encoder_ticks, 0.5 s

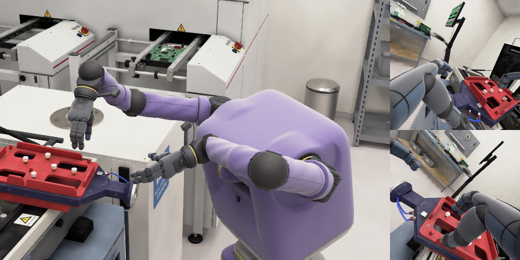R joints 113 24 -51 68 83 -85 -7, 677 -131 1082, 13 10 -99, 64 76 16, 58, tips 17 3 105, 26 77 107, 7 77 107. L joints 138 22 -103 128 -142 90 6, 564 17 1043, 69 -65 -31, -69 -72 -2, 83, tips 17 25 96, 26 -106 97, 7 -106 97. Torso joints 158. Camera 1090 1165 1788, -46 -77 -45, -86 50 3
3335,2321,1465,2823,2991,1083,1969,58,17,3,105,26,77,107,7,77,107,3617,2295,874,3507,429,3070,2116,83,17,25,96,26,-106,97,7,-106,97,158

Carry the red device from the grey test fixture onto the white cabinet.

3400,2161,1391,2521,2980,1137,1774,58,17,3,105,26,77,107,7,77,107,3553,2248,800,3508,301,3162,2285,83,17,26,96,26,-106,97,7,-106,97,159
